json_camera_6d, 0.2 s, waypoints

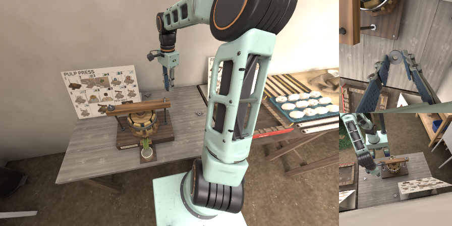R -4 -148 667, 2 69 72, -58 -58 57, 31. Base. Camera 668, 0 -63 -78
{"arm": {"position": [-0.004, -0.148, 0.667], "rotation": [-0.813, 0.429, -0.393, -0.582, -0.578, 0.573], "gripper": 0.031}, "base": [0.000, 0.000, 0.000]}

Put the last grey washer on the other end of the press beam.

{"arm": {"position": [-0.010, -0.143, 0.609], "rotation": [-0.728, 0.474, -0.495, -0.685, -0.516, 0.513], "gripper": 0.022}, "base": [0.000, 0.000, 0.000]}
